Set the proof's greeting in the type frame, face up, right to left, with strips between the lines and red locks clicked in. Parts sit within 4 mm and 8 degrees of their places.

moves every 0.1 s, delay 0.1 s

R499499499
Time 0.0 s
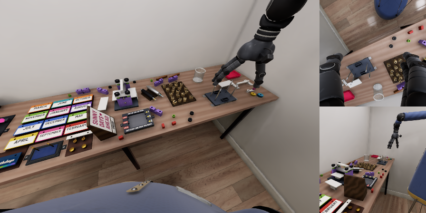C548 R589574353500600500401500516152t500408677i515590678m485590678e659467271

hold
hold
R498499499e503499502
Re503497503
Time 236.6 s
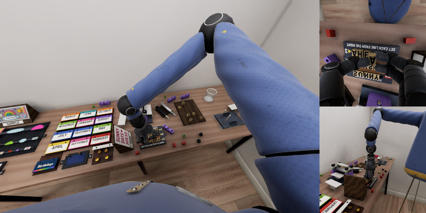C548 R483673327517599503404517477011t500482658i515516660m485516660e550528361

R501508500
R500507499
R499505499
R498504500
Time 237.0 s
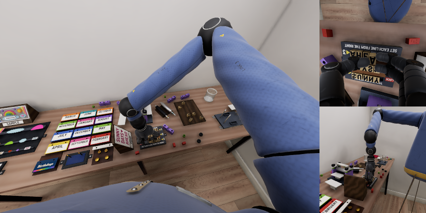C548 R483676327517599503404517477011t500482658i515516660m485516660e550531361

R498503500
R499504500
R500506500
R501507500
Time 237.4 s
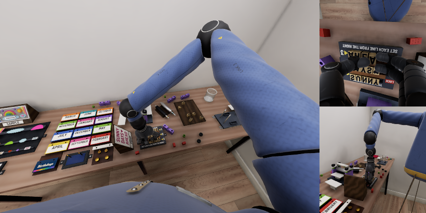C548 R483679328517599503404517477011t500482658i515516660m485516660e550533361

R502505500
R503503500
hold
hold
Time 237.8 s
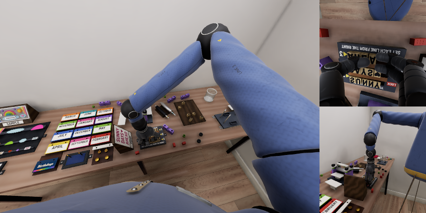C548 R484680328517599503404517477011t500482658i515516660m485516660e550535362

hold
Rt500502499i500499500m500499499
Rt500501500i500499500m500499500
Rt500498500i500502500m500502500
Rt500497500i500503500m500503500
Rt500497500
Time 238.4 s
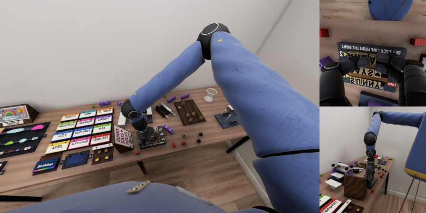C548 R484680328517599503404517477014t500481658i515517660m485517660e550535362

R499500499i500502500
Rt500498500m500502500
Rm500502501
R499496499m500502501
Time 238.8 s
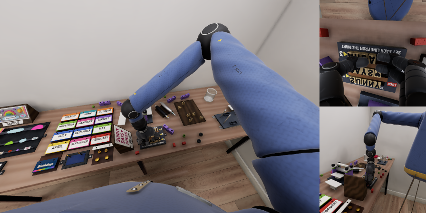C548 R484680328517599503404517477017t500479658i515519660m485518659e550535362

R499489499t500499501m500503501
R504483502499496500500t500500501m500501500e509484498
R513480507498490500500t500501500
R524483514497481501500t500501500i500501500
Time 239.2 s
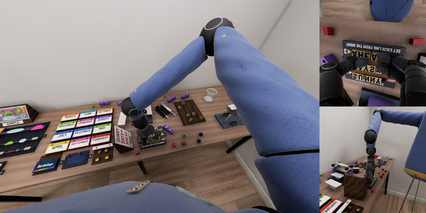C548 R487674330516599503406516470019t500478659i515519660m485520660e555528361

R535490520495473501500
R542495524494468501500e552484494
R543497525495466501500e553484492
R542497524495467502500e550486489
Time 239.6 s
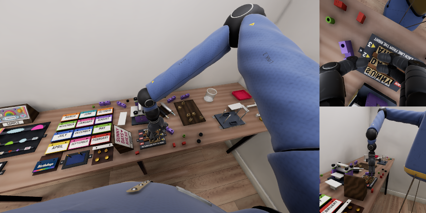C548 R503671340513599503430511430019t500479659i515520660m485520660e575521358

R542498524495466502500
R541497525496466502500
R541498524497466501500
R543499525497465501500e542489484
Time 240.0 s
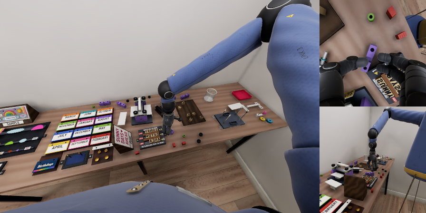C548 R522671351509600501475504403019t500479659i515520660m485520660e597515352

R542500525497466502500e539490483
R542500525497466502500e539491482
R542501524498465502500e536493482
R541502524498466502500e533493483
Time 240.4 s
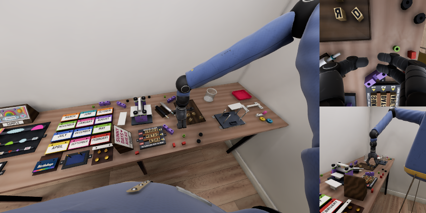C548 R541671363504600501527499404019t500479659i515520660m485520660e614510344

R541502524498466502500e529495484
R538502523499468502500e531503485
R533503519500473502500e537518485
R525504514500480501500e533524488
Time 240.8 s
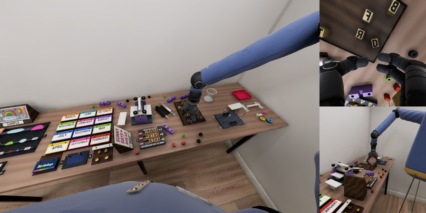C548 R558673373500600499568499427019t500479659i515520660m485520660e628512338

R516505508500487500500e522522493
R506503504501493500500e511513497
R501500501e504506499
hold
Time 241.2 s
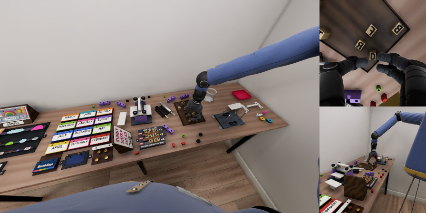C548 R562675376500600500577500437019t500479659i515520660m485520660e634517335

hold
R499499499500500500500
R499502499
R499506499500499500500e504514501
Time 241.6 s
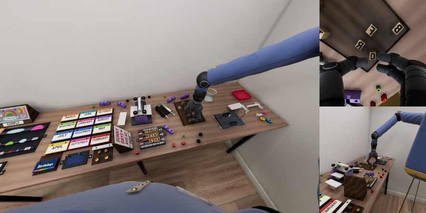C548 R563676376500600500577500437019t500479659i515520660m485520660e634518336

R498509499e506519501
R499511499500499500500e506521501
R499509499e507521500
R499507499e508520499
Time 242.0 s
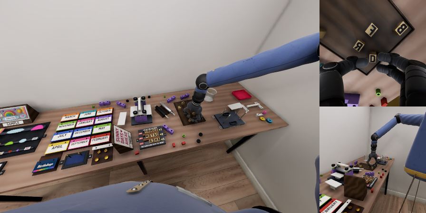C548 R563680376500600499578500438019t500479659i515520660m485520660e637525336

R499504500e506514499
Re502508500
hold
R498498499
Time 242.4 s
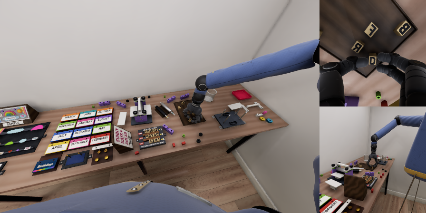C548 R562682376500600500578500438019t500479659i515520660m485520660e638528336

hold
hold
Rt500504500i500496500m500496500
Rt500505500i500495500m500495500
R499499499500499499500i500495500m500495500
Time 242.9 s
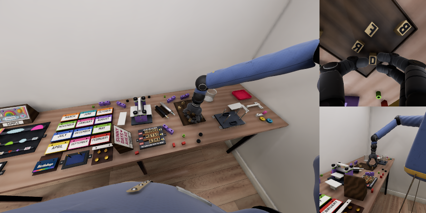C548 R562682376500600500578500438013t500482659i515517660m485517660e638528335

Rt500499500i500499500m500498500
R499499499500500500500t500500499i500499499m500499499
Rt500502498i500498498m500498498
R499498499i500499499
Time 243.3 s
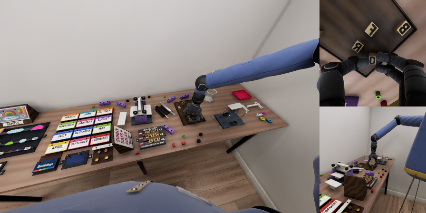C548 R563682376500600500579500438012t500481658i515516660m485516660e638528336

R498492499t500503499i500498500m500498499e508507496
R498484499
R499475498500501500500i500499500
R494468497500503499500t500502499
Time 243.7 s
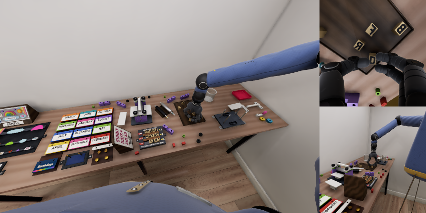C548 R562676376500600500578500438011t500482658i515516660m485516660e640527333

R482472490500512498500
R468480483501523498500i500498499
R460488478501529498500t500503499e478500515
R457493476501531498500i500497499m500497499e472504519
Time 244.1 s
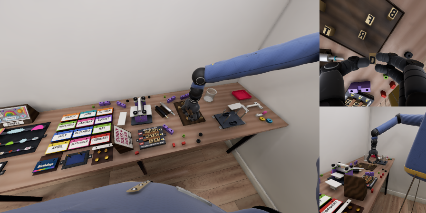C548 R551666369502600501556499417011t500482658i515516660m485516660e634523337

R456495475502532498500e470506520
R456496474502532498500e467508521
R456497475502532498500e465509521
R456498476502532498500e462509521
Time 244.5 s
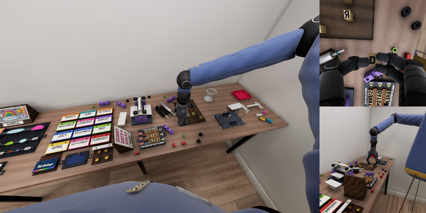C548 R530665357507600502504502400011t500482659i515516660m485516660e619525346

R456498475502532498500e460508520
R456499475503532498500e456510520
R455500474504533498500e454512519
R454500474504534499500e452512516
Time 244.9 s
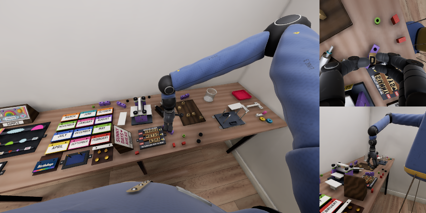C548 R513665347510599503462506408011t500482659i515516660m485516660e599529355

R454502473504534499500e450513515
R455501474504533499500
R455502474505533498500e445510511
R456504474505532499500e440504506
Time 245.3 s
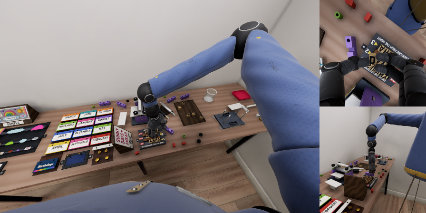C548 R494666336514599503421513440011t500482659i515516660m485516660e574534361

R460505477505529499500e444496503
R466507481504525499500e449491500
R476509486503518500500e465498499
R487512492502510500500e484508501
